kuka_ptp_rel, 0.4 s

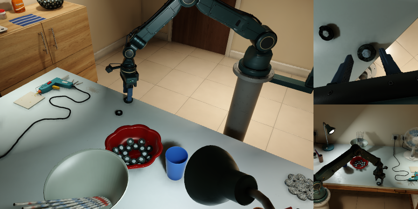R joints 56 58 82 -2 34 -18, 325 -469 789, 8 -6 -99, -60 -80 0, 56. Camera 1045 124 1472, -67 -40 -63, -52 85 1

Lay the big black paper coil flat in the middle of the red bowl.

PTP_REL {A1 0.03, A2 1.32, A3 -0.38, A4 0.02, A5 -0.93, A6 -0.08}
